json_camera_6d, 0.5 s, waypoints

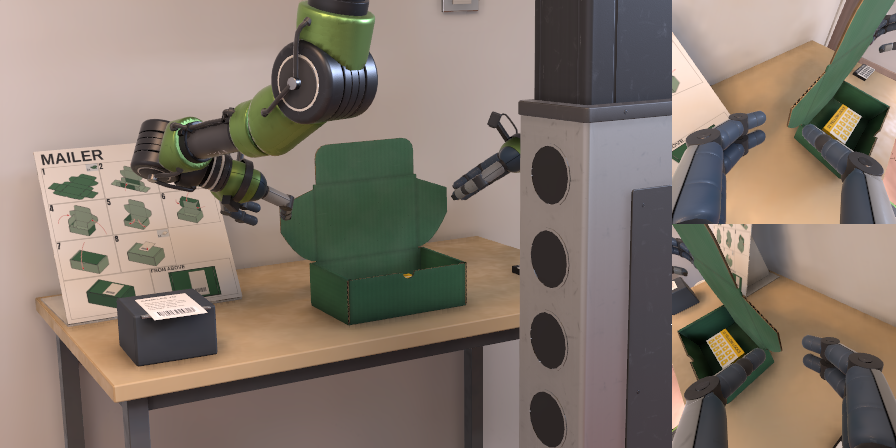R 221 -59 1890, -80 53 29, 24 -17 96, 40, tips 0 -29 146, 12 28 146, -12 28 146. L -109 -18 1730, 36 38 85, 91 2 -40, 40, tips 0 29 146, 12 -28 147, -12 -28 146. Base. Camera 492, -3 -98 -20
{"right": {"position": [0.221, -0.059, 1.890], "rotation": [-0.558, -0.830, -0.009, 0.235, -0.168, 0.957], "gripper": 0.040, "thumb": [0.000, -0.029, 0.146], "index": [0.012, 0.028, 0.146], "middle": [-0.012, 0.028, 0.146]}, "left": {"position": [-0.109, -0.018, 1.730], "rotation": [0.176, -0.923, 0.343, 0.915, 0.024, -0.403], "gripper": 0.040, "thumb": [0.000, 0.029, 0.146], "index": [0.012, -0.028, 0.147], "middle": [-0.012, -0.028, 0.146]}, "base": [0.000, 0.000, 0.000]}

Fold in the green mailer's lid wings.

{"right": {"position": [0.179, -0.039, 1.882], "rotation": [-0.560, -0.828, -0.008, 0.226, -0.162, 0.961], "gripper": 0.040, "thumb": [0.000, -0.029, 0.146], "index": [0.012, 0.028, 0.146], "middle": [-0.012, 0.028, 0.146]}, "left": {"position": [-0.075, -0.008, 1.755], "rotation": [0.162, -0.922, 0.350, 0.920, 0.013, -0.391], "gripper": 0.040, "thumb": [0.000, 0.029, 0.146], "index": [0.012, -0.028, 0.147], "middle": [-0.012, -0.027, 0.147]}, "base": [0.000, 0.000, 0.000]}
